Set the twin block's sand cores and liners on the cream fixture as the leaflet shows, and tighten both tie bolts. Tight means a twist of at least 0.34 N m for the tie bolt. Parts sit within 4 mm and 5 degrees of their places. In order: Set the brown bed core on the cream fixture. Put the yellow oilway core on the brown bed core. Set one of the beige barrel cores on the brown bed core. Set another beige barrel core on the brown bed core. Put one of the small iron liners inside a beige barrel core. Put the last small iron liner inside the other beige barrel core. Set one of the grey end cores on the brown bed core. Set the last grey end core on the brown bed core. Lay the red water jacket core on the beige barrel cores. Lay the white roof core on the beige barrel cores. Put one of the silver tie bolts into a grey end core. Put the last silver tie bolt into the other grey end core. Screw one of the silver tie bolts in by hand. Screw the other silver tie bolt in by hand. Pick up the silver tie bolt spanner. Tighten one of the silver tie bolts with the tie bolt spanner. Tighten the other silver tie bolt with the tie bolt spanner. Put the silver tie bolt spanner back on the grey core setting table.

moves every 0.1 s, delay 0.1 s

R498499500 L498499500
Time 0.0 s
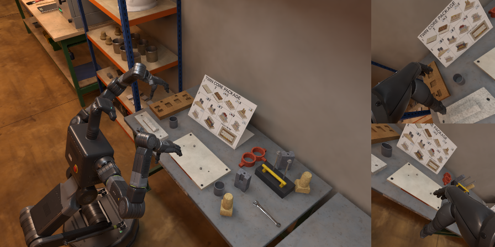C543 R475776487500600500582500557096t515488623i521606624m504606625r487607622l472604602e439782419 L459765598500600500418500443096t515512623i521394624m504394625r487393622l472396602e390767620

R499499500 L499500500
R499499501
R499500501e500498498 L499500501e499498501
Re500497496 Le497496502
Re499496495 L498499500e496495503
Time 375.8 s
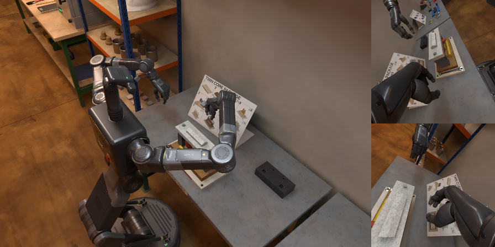C543 R531750533494600502472497596024t515527625i524566625m506566625r490540566l479539559e536719435 L463764581500600500419500558013t515473625i515433626m506456574r490460566l479461559e372728620

R517498457499519497500
R517505457499519497500
R515511462498519498500
R510516475498516499500
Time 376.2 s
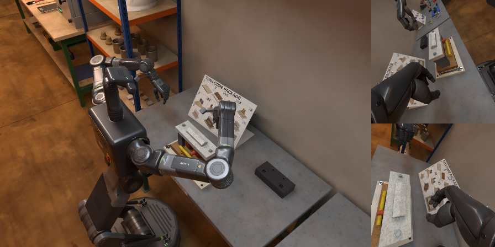C543 R538750516499600502500498600024t515527625i524566625m506566625r490540566l479539559e530720416 L463764581500600500419500558013t515473625i515433626m506456574r490460566l479461559e372728620

R505517488499512499500
R502512496500507500500
hold
hold
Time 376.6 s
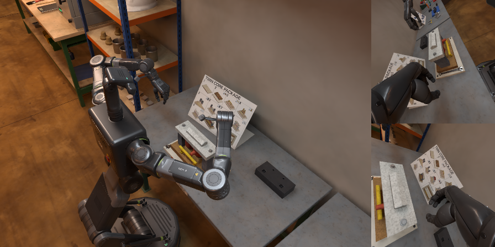C543 R541756509500600501518499598024t515527625i524566625m506566625r490540566l479539559e527723409 L463764581500600500419500558013t515473625i515433626m506456574r490460566l479461559e372728620

hold
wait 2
R500500501
hold
hold
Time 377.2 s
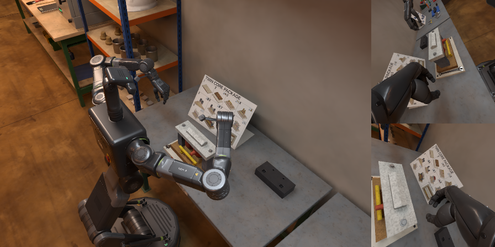C543 R541757509500600501518499598024t515527625i524566625m506566625r490540566l479539559e527723409 L463764581500600500419500558013t515473625i515433626m506456574r490460566l479461559e372728620

hold
Lt500501500i500499500
Lt500508501i499490501
Lt500521502i499476501
Lt500529500i499471499
Lt501530498i500472497
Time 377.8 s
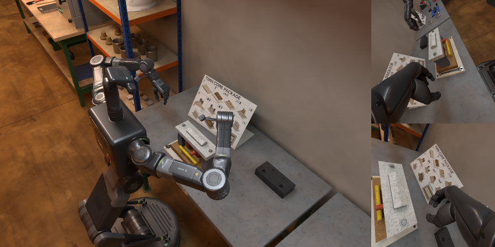C543 R541757509500600501518499598024t515527625i524566625m506566625r490540566l479539559e527723409 L463764581500600500419500558026t515481626i514423627m506456574r490460566l479461559e372728620

Lt501521497i502483497
Lt500512497
Li501497499
hold
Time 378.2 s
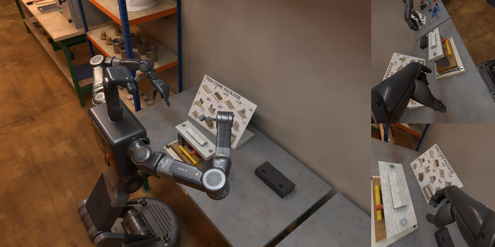C543 R541757509500600501518499598024t515527625i524566625m506566625r490540566l479539559e527723409 L463764581500600500419500558070t515510624i515395624m506456574r490460566l479461559e372728620

hold
hold
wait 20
L498507494500504500500t500491502i500503501
L497515487500509500500t500486501i500509501
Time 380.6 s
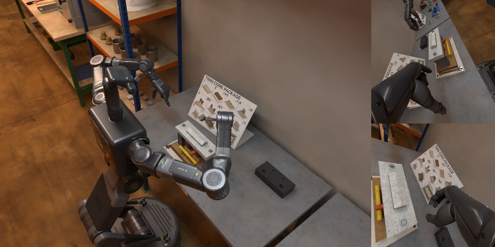C543 R541757509500600501518499598024t515527625i524566625m506566625r490540566l479539559e527723409 L463764581500600500419500558072t515512623i515396624m506456574r490460566l479461559e372728620

L496523480500514500500t500485500i499512501
L496527476500517500500t500488494i500512498
L495530474500519500500t500489488i500511491
L495531473500519499500t501488484i501512484
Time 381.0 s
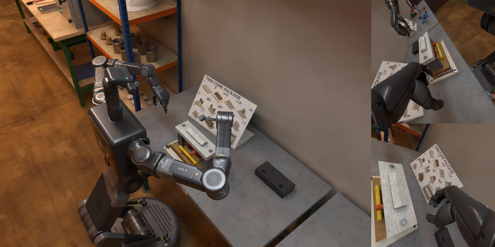C543 R541757509500600501518499598024t515527625i524566625m506566625r490540566l479539559e527723409 L461773574499600500431499572049t515496623i515409625m506456574r490460566l479461559e376730621

L495531473499519499500t501490487i501511484e520505503
L495531473499519500500i501509490e524506503
L498532474500518500500i500503497
L502534475500518500500t500497500
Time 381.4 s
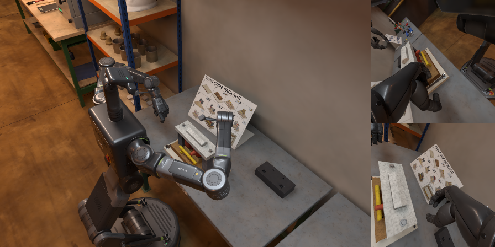C543 R541757509500600501518499598024t515527625i524566625m506566625r490540566l479539559e527723409 L460786562500600500454500589028t516483607i516424608m506456574r490460566l479461559e384733623

L507536476500517500500t500497500i500502500
L510536477500515500500t500498500i500502500
L514534479500514499500i500502499
L516534480499513499500t501496499i501505498m500500498r500500498l500500498
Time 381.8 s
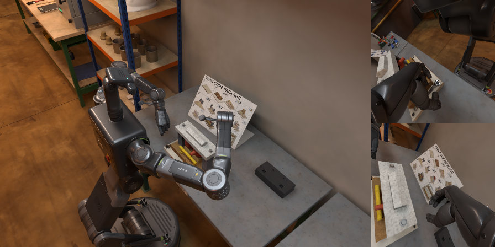C543 R542757509500600501518499598024t515527625i524566625m506566625r490540566l479539559e527723409 L462801552499600500476500597024t516480606i516426608m506456574r490460566l479461559e399740623

L515530483500511499500t500501500i500501500m500500501r500500501l500501500e534516492
L511524487500509500500t500498500i500503500m500500499r500500499l500500499e527512492
L506513493t500501500i500497501m500500501r500500501l500500501
hold
